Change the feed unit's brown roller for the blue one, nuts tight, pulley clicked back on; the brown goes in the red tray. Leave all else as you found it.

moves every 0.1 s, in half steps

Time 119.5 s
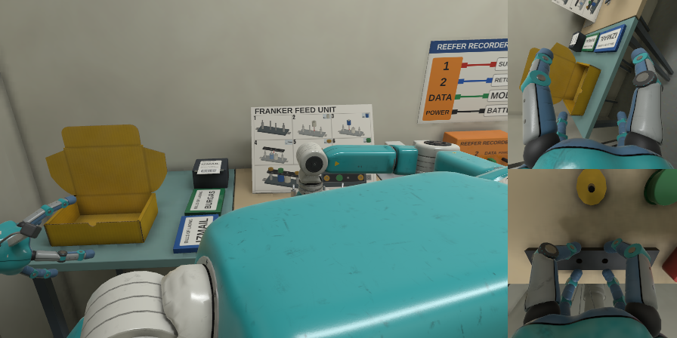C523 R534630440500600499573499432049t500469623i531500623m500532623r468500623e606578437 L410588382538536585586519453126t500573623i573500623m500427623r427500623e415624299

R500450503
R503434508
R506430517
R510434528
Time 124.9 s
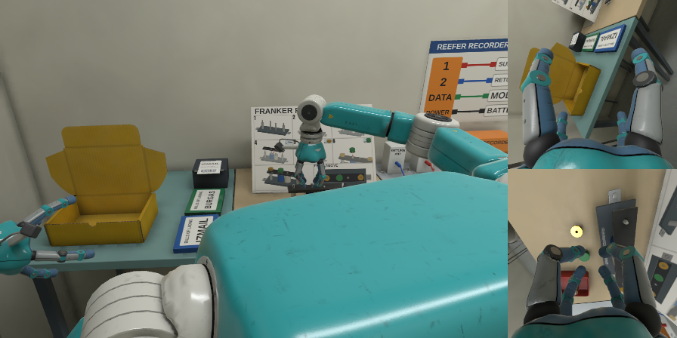C523 R537608469500600499574500567033t500476622i522500622m500523622r477500622e602563438 L410588382538536585586519453126t500573623i573500623m500427623r427500623e415624299

R482512470500402500500t500498501i504500501m500502501r498500501
R486520474500404500500i504500501r498500501
R488524478500404500500
R491528481500402500500m500502501
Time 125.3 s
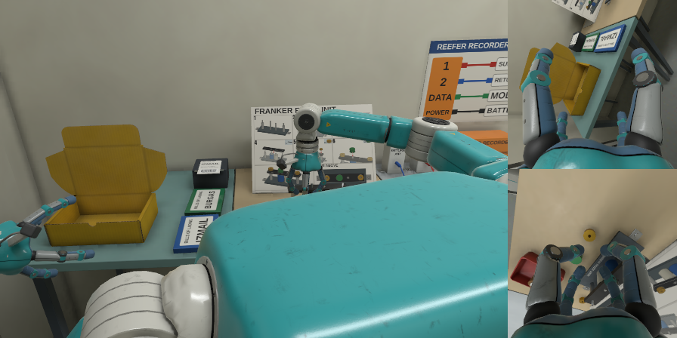C523 R534613464500600500511500599036t500475623i525500623m500524623r476500623e601565438 L410588382538536585586519453126t500573623i573500623m500427623r427500623e415624299

R492530485500402500500
R494532489500406500500
R497534492500414500500
R498532496500434500500
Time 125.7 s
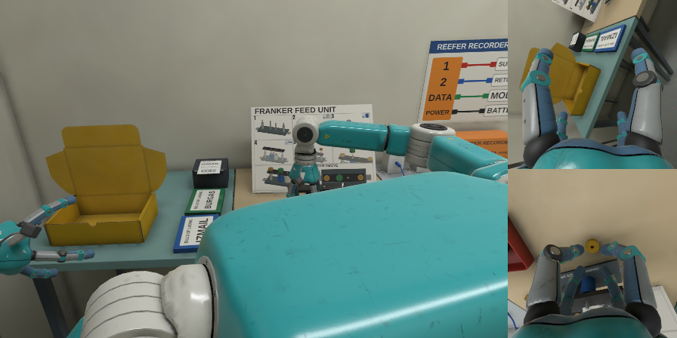C523 R533620462500600500447500585037t500475623i525500623m500525623r475500623e601568438 L410588382538536585586519453126t500573623i573500623m500427623r427500623e415624299

R500528497500456500500
R500516497500478500500
hold
hold
hold
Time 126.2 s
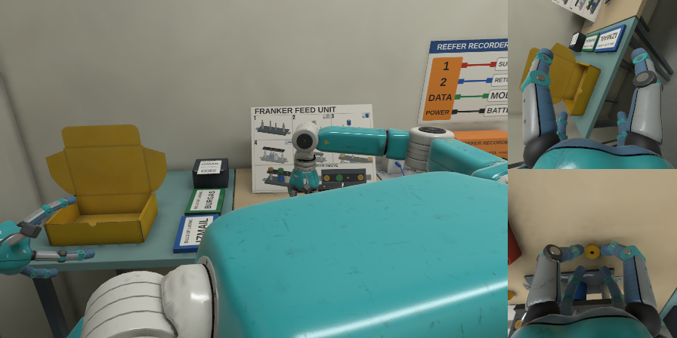C523 R533624461500600499435500576037t500475623i525500623m500525623r475500623e601570438 L410588382538536585586519453126t500573623i573500623m500427623r427500623e415624299

R501514501
R501532501
R500534500
R500522500
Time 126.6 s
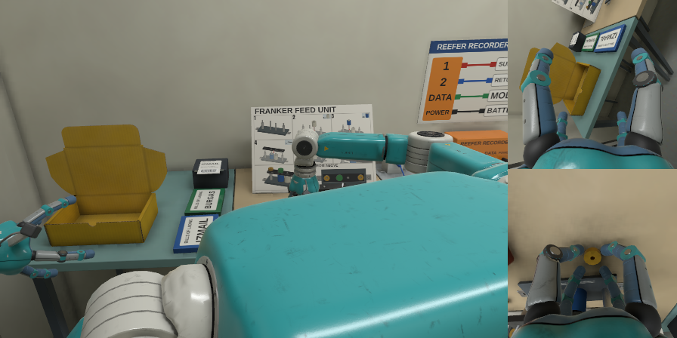C523 R533629462500600499435500576037t500475623i525500623m500525623r475500623e601573437 L410588382538536585586519453126t500573623i573500623m500427623r427500623e415624299

R501510499
hold
hold
Rt500504500i496500500m500496500r503500500
Rt500509500i492500500m500491500r508500500
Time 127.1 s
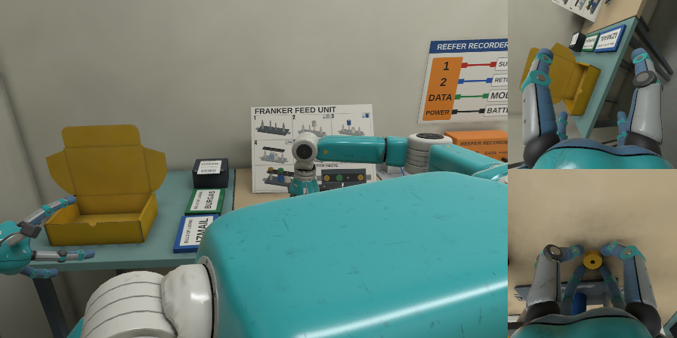C523 R533631462500600499435500576036t500475623i525500623m500525623r476500623e601574437 L410588382538536585586519453126t500573623i573500623m500427623r427500623e415624299

Rt500504499i494500498m500493498r506500498
Rt500502500i498500500m500497500r502500500
Rt500504500i496500500m500498500r504500500
Rt500504501i497500501m500501501r503500501
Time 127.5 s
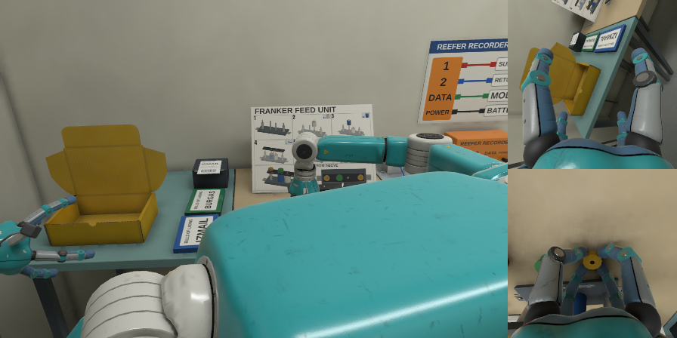C523 R533631462500600499435500576025t500481623i520500623m500519623r481500623e601574437 L410588382538536585586519453126t500573623i573500623m500427623r427500623e415624299

Rt500502500i496500500
Rt500503498i496500498m500495498r503500498
Rt500508495i488500494m500487494r512500494
Rt500514493i481500490m500480490r519500490
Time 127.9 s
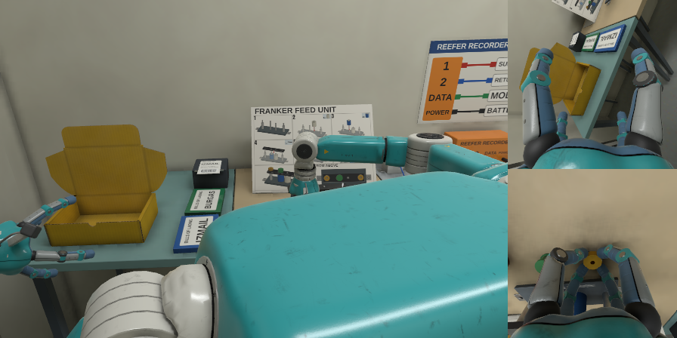C523 R533631462500600499435500576022t500483623i518500623m500518623r482500623e601574437 L410588382538536585586519453126t500573623i573500623m500427623r427500623e415624299

R500498497t500514493i480500489m500479489r520500489
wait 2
Rm500481490
Rt500511495i484500492m500484492r516500492
R500494500t500509496i487500493m500487494r513500494
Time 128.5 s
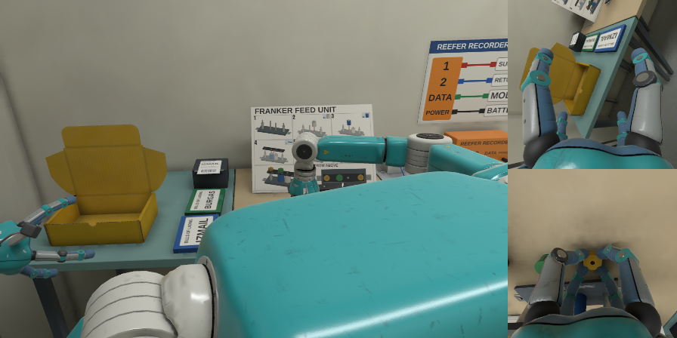C523 R533631461500600499435500576020t500483622i517500622m500517622r483500622e601574437 L410588382538536585586519453126t500573623i573500623m500427623r427500623e415624299

R500484500
R500470500
R500448500
R500428503
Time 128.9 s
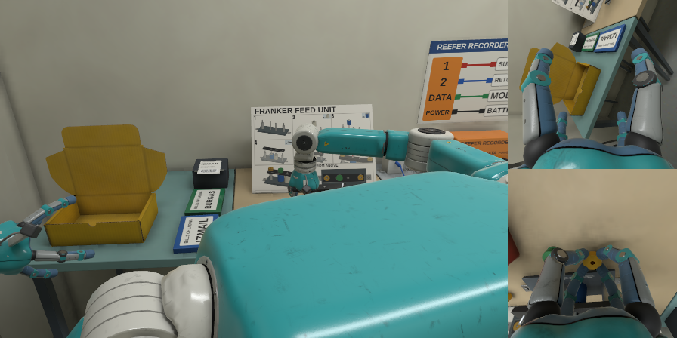C523 R533625462500600499435500576020t500483623i517500622m500517623r483500622e601571438 L410588382538536585586519453126t500573623i573500623m500427623r427500623e415624299

R496418513
R494424524
R492442539500502500500
R489460553
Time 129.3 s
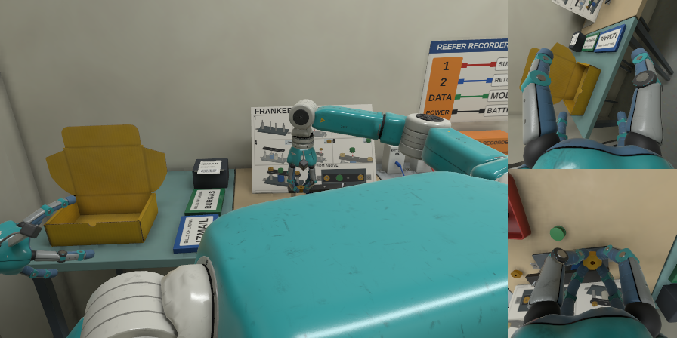C523 R531609469500600499436500577020t500483623i517500622m500517623r483500622e597563438 L410588382538536585586519453126t500573623i573500623m500427623r427500623e415624299

R486478569500502500500
R485492576501502499500
R487506561t500510495i486499493m500486493r514499492
R493512540t500512494i484499492m500484492r516499491
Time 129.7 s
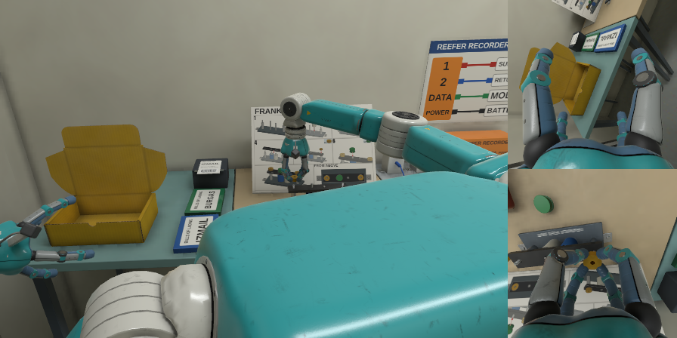C523 R528609483500600499437501578020t500483623i517500622m500517623r483500622e583560435 L410588382538536585586519453126t500573623i573500623m500427623r427500623e415624299

R498508520t500513493i482499490m500482491r518499490
Rt500511494i485499492m500485492r515499492
Rt500509496i487499494m500487494r513499494
Ri487499494r513499494
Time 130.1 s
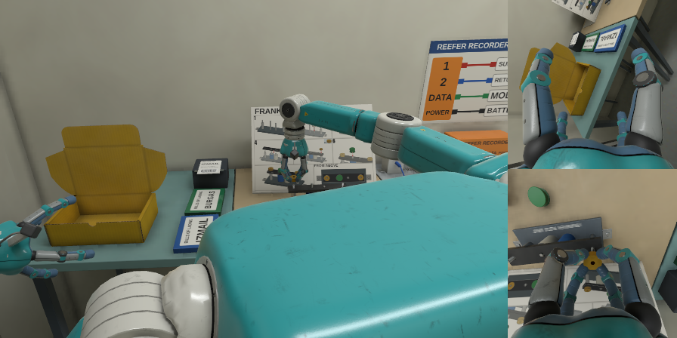C523 R528610485500600500437501577020t500483622i517500622m500517623r483500622e580561434 L410588382538536585586519453126t500573623i573500623m500427623r427500623e415624299

R500500497i487499494r513499494
R500508497i486499493r513499493
R498514496i486499493r513499493
R498514496i486499493r513499493
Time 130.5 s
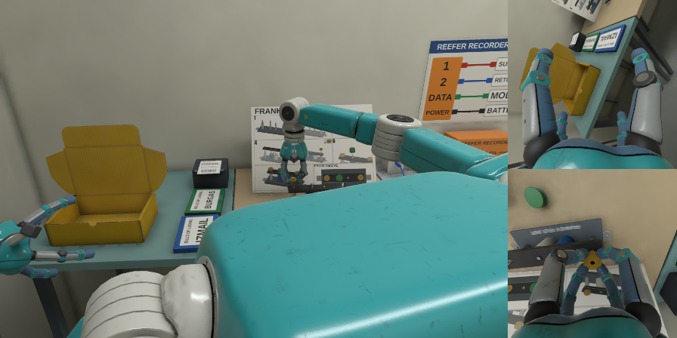C523 R528612485500600500437501578020t500483623i517500622m500517623r483500622e580562435 L410588382538536585586519453126t500573623i573500623m500427623r427500623e415624299

R500512497i486498493r513498493
Rt500510495i486498493m500486494r514498493
R501506499t500512494i484498492m500484492r516498492
Rt500513493i482498490m500482490r518498490
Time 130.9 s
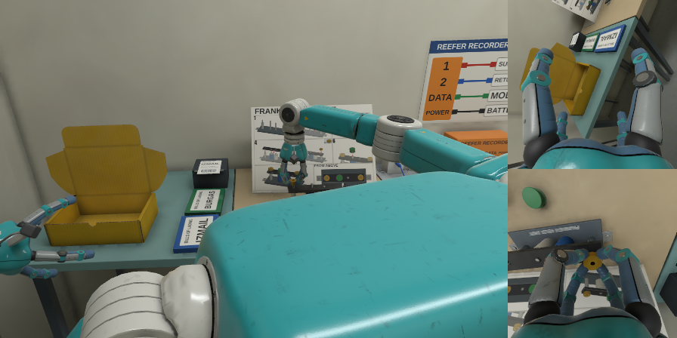C523 R528613484500600500437500578020t500484622i517500622m500517623r483500622e580562435 L410588382538536585586519453126t500573623i573500623m500427623r427500623e415624299

Ri481498490m500481490r519498490
R501504499i481498490r519498490
R501498499i481498490r519498490
R501492499i481498490r519498490
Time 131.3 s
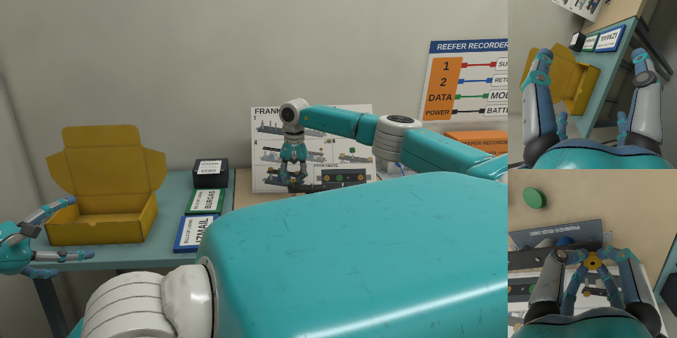C523 R528612484500600500437500578020t500484622i517500622m500517622r484500622e580562435 L410588382538536585586519453126t500573623i573500623m500427623r427500623e415624299

R501492499i481498490r519498490
R501492499i481498490r519498490
R501498499i481498490r519498490
R501502499i481498490r519498490
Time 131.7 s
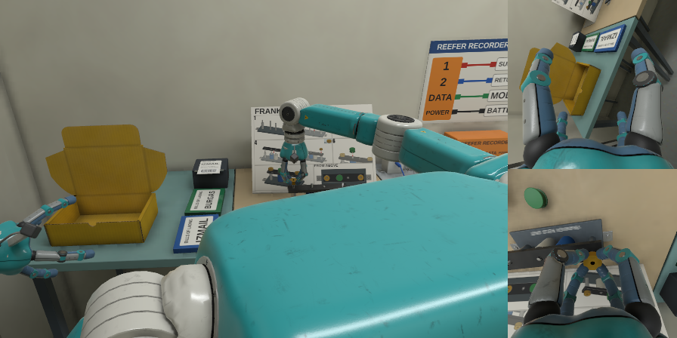C523 R528612484500600500437500578020t500484622i517500622m500517622r484500622e580562435 L410588382538536585586519453126t500573623i573500623m500427623r427500623e415624299

R501506499i481498489r519498489
R501506499i481498489r519498489
Ri481498489r519498489
Rt500513493i481498490r519498490
